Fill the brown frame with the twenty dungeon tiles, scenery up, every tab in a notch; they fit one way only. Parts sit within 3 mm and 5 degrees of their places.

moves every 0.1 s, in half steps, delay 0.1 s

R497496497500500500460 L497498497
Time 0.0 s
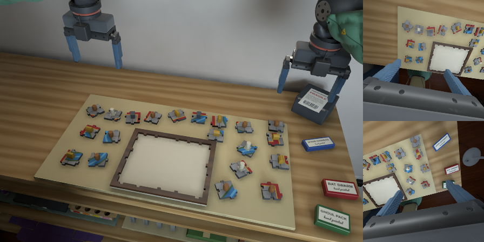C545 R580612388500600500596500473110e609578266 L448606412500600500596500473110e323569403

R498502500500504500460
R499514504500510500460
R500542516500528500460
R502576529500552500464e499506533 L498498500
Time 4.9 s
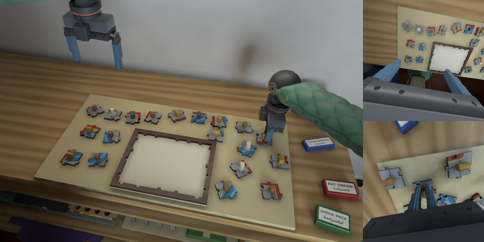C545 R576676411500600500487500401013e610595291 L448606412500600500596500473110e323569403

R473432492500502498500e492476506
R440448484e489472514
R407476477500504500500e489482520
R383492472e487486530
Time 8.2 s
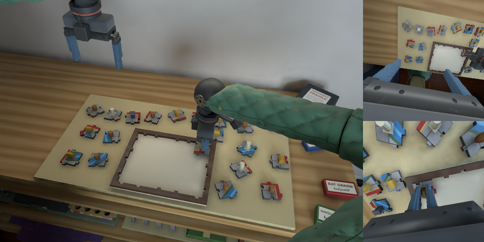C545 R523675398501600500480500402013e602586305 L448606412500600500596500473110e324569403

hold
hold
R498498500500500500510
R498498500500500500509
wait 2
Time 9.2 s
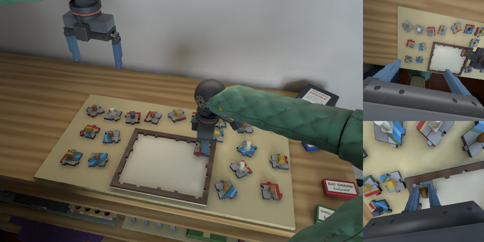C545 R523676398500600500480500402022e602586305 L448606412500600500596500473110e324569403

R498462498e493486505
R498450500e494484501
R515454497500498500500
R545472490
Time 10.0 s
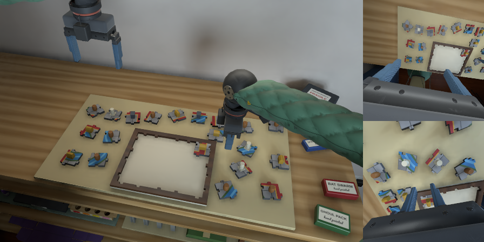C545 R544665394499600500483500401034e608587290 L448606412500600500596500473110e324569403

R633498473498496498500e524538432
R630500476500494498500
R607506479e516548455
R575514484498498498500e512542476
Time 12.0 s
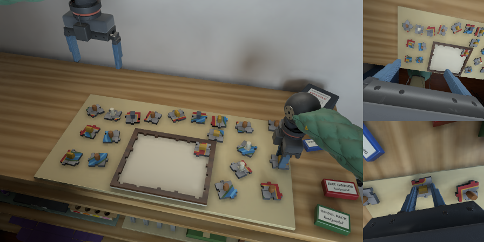C545 R582677387500600500488500401034e616605266 L448606412500600500596500473110e323569403

hold
hold
hold
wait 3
R498478498
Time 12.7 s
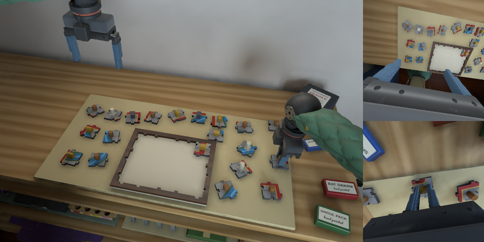C545 R582677387500600500488500401019e617605266 L448606412500600500596500473110e323569403

R497458497
R488440497498494500500e495478513
R474432498498484500500e494472519
R441448499500464498500e494478527
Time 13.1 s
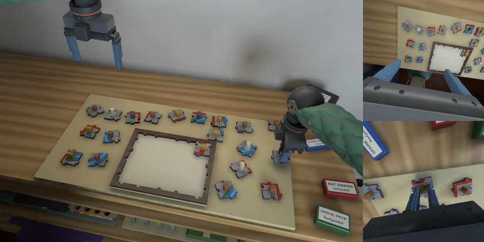C545 R581670387500600500490500401019e616603265 L448606412500600500596500473110e323569403

R412476499500442500500e494482538
R390490498500426500500e490482551
R380496495500422500500e486478560
R376498495500420500500e483474568
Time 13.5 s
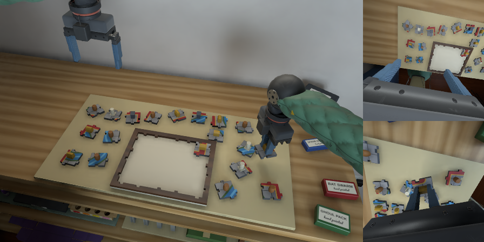C545 R564663387500600500530500404019e615599271 L448606412500600500596500473110e323569403

R378496497500418502500
R378496497500418502500
R380500495500420500500e473480584
R396506497500432500500e475482576
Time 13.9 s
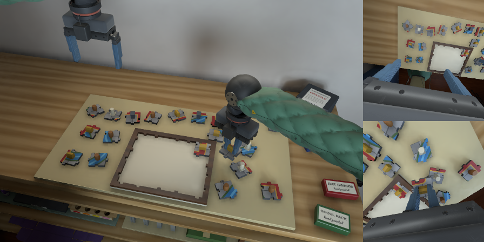C545 R538663386500600500580500439019e611594284 L448606412500600500596500473110e324569403

R415514497500444500500e476492568
R448524496500466502500e485504548
R474530498500484502500
R490528498500494500500
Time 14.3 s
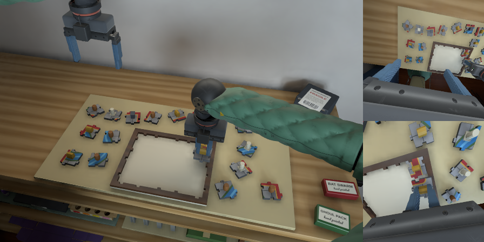C545 R520667386500600500597500477019e607591297 L448606412500600500596500473110e324569403

R497522497
R497512497
hold
R498498500
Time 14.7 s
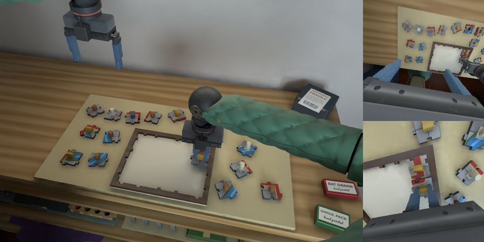C545 R519673386500600500598500480019e607593299 L448606412500600500596500473110e324569403

hold
hold
hold
R498500500500500502500
R498502500
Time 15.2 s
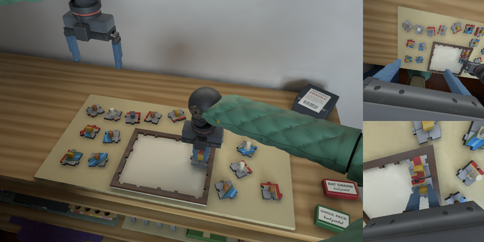C545 R519673386500600500598500479019e607593299 L448606412500600500596500473110e324569403

R496502499500498500500
hold
R497498497500500500500
R499500496500504500500
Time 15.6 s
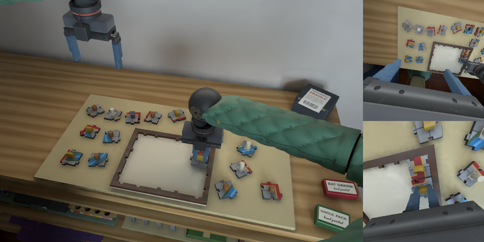C545 R519674386500600500598500480019e607594299 L448606412500600500596500473110e324569403

R500500498502502500500
R500498498500496500500
R500496500500498500500
R498498502500504500500
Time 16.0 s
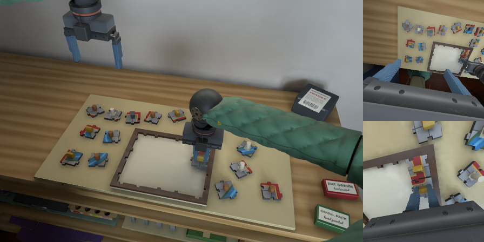C545 R519674386499600500598501481019e607594298 L448606412500600500596500473110e324569403

R496500499500502500500
R497502497
R498504498
R498506498
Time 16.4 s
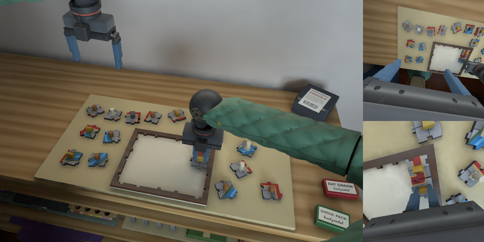C545 R519675386499600500598501479019e607595299 L448606412500600500596500473110e324569403

hold
R498498500
R498498500
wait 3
R498498500500500500510
R498498500500500500509
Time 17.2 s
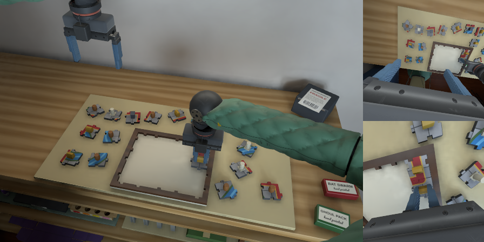C545 R519676386499600500598501479019e607595299 L448606412500600500596500473110e324569403

hold
hold
R497490497500500500506
R497476497e495488505
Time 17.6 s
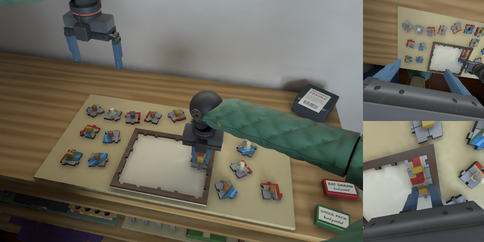C545 R519676386499600500598501479028e607595299 L448606412500600500596500473110e324569403

R498460498
R501448496500498500500
R510454482500490500500
R528472457500478498500
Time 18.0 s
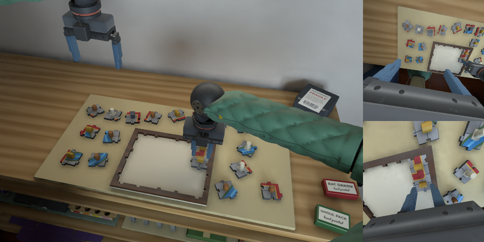C545 R520668385499600500598501481034e607592297 L448606412500600500596500473110e324569403

R547488429500466498500e531524419
R562498409500456500500e534538393
R561506411500458500500e530548394
R547514429500466498500e521542417
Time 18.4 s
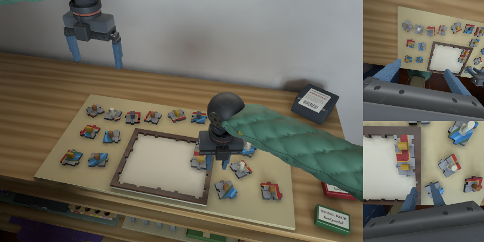C545 R531666369499600500600501508034e613597278 L448606412500600500596500473110e324569403

R526514457500478498500 L496498501
R510508484
R501504496498498500500
hold
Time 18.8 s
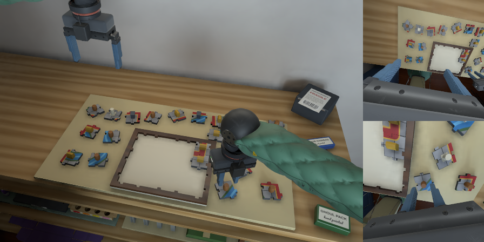C545 R536669362500600501598500521034e616604265 L448606412500600500596500473110e323569403

hold
hold
hold
R498508500
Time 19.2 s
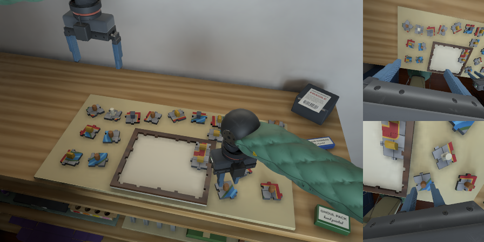C545 R536669361500600500598500521034e616604264 L448606412500600500596500473110e324569403

R498520500
R498528498
R498528498
R498522498
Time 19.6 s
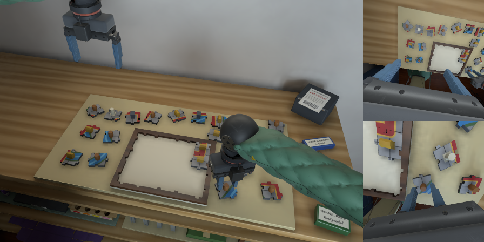C545 R536674361500600500598500521034e617605265 L448606412500600500596500473110e324569403

R498512500
hold
R496498499
R496498499500502500466
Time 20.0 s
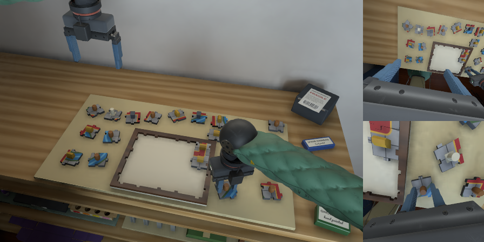C545 R536677361500600500598500521034e617607265 L448606412500600500596500473110e324569403

hold
hold
hold
hold
hold
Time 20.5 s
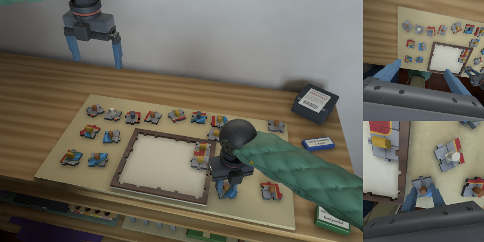C545 R536677362500600500598500520033e617607266 L448606412500600500596500473110e324569403

hold
hold
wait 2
R498478498
R498458498e497484503
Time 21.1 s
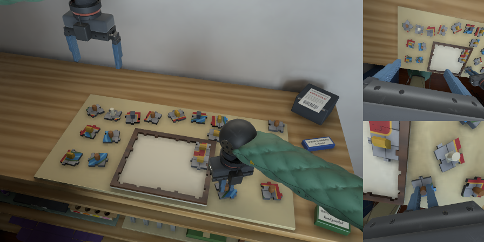C545 R536677361500600500598500520015e617607266 L448606412500600500596500473110e324569403

R496438499500506498500e497478505
R491432502500518498500e495474511
R484450509500540500500e492474525
R477476513500564500500e492478537
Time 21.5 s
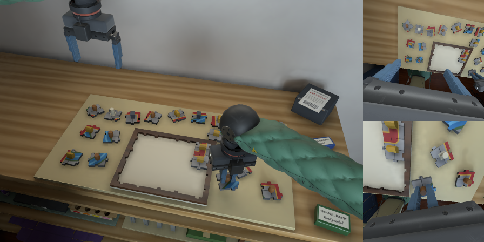C545 R535665362500600501599500510015e616603265 L448606412500600500596500473110e324569403

R470492516500580500500e490478545
R467496517500588500500e489476547
R467496517500588502500e490480545
R465496517500590502500e487478546
